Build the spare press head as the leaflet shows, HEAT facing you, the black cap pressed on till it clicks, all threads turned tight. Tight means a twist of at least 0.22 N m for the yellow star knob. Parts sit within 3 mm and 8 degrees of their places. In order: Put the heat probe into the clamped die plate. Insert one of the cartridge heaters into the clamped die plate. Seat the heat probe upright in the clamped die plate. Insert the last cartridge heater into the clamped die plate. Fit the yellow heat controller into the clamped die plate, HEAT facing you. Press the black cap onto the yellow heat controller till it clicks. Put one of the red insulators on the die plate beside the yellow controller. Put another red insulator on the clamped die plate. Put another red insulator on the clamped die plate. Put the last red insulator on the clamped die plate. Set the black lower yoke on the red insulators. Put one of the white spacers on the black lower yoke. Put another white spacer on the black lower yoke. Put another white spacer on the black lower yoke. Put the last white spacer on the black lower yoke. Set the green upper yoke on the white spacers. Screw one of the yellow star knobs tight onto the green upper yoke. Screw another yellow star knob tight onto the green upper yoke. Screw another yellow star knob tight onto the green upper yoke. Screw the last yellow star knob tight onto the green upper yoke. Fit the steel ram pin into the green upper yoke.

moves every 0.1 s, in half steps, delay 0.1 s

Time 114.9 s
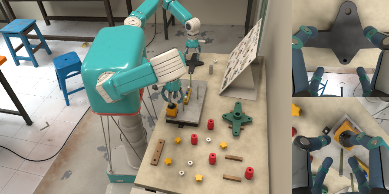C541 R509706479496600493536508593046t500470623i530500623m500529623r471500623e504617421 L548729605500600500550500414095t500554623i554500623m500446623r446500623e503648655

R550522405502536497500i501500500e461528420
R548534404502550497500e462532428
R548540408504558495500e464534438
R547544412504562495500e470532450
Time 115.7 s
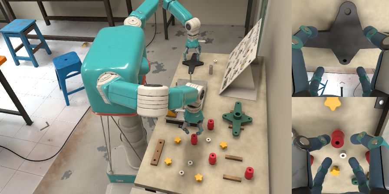C541 R528721443499600500587501550047t500470623i531500623m500530623r469500623e490628396 L548729605500600500550500414095t500554623i554500623m500446623r446500623e503648655

hold
hold
hold
hold
R499510502t500504500i495500500m500496500r504500500
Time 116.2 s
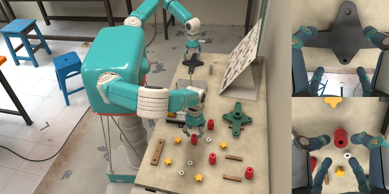C541 R528723442500600500589500546047t500470623i531500623m500530623r469500623e490629395 L548729605500600500550500414095t500554623i554500623m500446623r446500623e503648655

R498522503t500505500i494500500m500495500
R498530503t500505500r504500500
R499532502t500505500i494500500m500495500r504500500
R498528499t500505500i494500500m500495500r504500500
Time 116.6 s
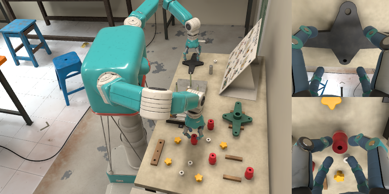C541 R528728443500600500589500546038t500475623i526500623m500526623r473500623e492631395 L548729605500600500550500414095t500554623i554500623m500446623r446500623e503648655

R497522500t500505500i494500500m500495500r504500500
R499514502t500505500i494500500m500495500r504500500
R499508502t500505500i494500500m500495500r504500500
R498502499t500501500i494500500m500499500r504500501
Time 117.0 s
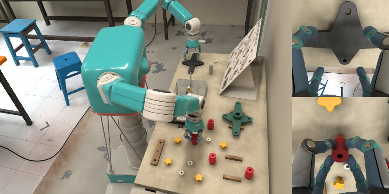C541 R528733443500600500589500546028t500480623i520500624m500522623r477500623e494634396 L548729605500600500550500414095t500554623i554500623m500446623r446500623e503648655

R498500499t500503499i495500498m500496499r503500499
Rt500508496i489500494m500489495r510500496
Rt500513493i483500490m500482491r517500491
Rt500513493i482500490m500481490r518500491
hold
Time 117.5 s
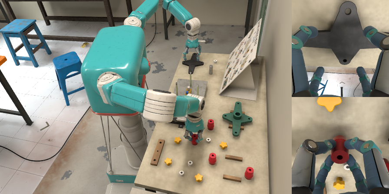C541 R528733443500600500589500546026t500481623i518500623m500520623r479500623e494635396 L548729605500600500550500414095t500554623i554500623m500446623r446500623e503648655

R499494502t500512494m500482491
R499480502
R499460504500496500500e487476500
R497428518500488500500e482460504
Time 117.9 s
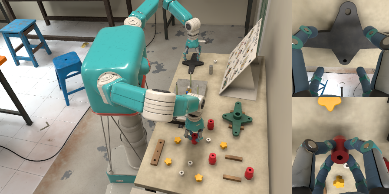C541 R528731443500600500589500547025t500482623i517500623m500520623r479500623e494634396 L548729605500600500550500414095t500554623i554500623m500446623r446500623e503648655

R492402537500478500500e480450510
R487394563498474499500e490448520
R484402583498472499500e507450540
R481412601500472500500e520452556
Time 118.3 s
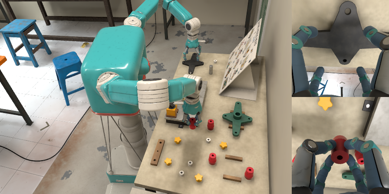C541 R526711453501600500580500560025t500482623i517500623m500520623r479500623e490625398 L548729605500600500550500414095t500554623i554500623m500446623r446500623e503648655

R479422610500472500500e529454567
R480432613500472500500e533460575
R482442607500474500500e530466576
R485464586500480500500e526478562
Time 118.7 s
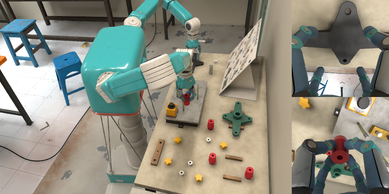C541 R522696476501600499566500575025t500482623i517500623m500520623r479500623e496614412 L548729605500600500550500414095t500554623i554500623m500446623r446500623e503648655

R488484559502486501500e520490543
R494496528
hold
R498498499501500498500
